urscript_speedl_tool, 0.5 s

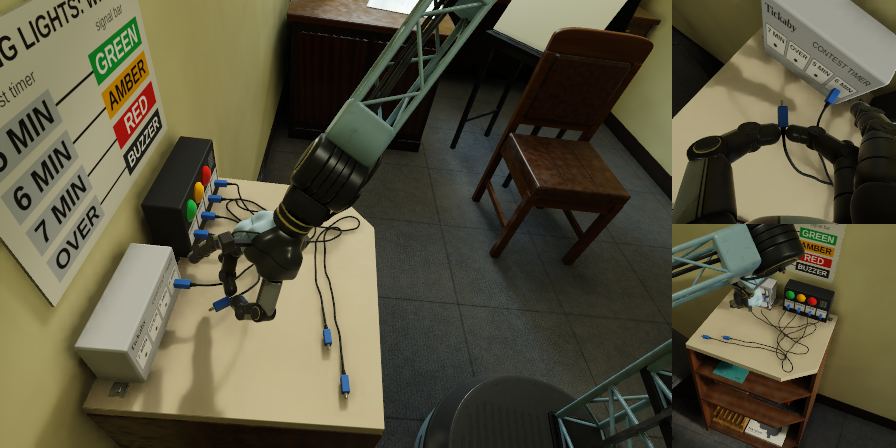R -111 557 354, -50 84 -21, -52 -10 85, 5, tips 0 -16 157, 30 95 176, 0 12 161, -30 95 176. Camera 628, 8 71 70, 99 -11 0

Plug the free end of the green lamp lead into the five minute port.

speedl(in_tool([0.021, 0.013, 0.032, -0.38, -0.02, 0.60]), a=5)
rq_move(255)
set_thumb([0.000, 0.000, 0.000])
set_index([0.000, 0.000, 0.000])
set_middle([0.000, 0.000, 0.000])
set_ring([0.000, 0.000, 0.000])
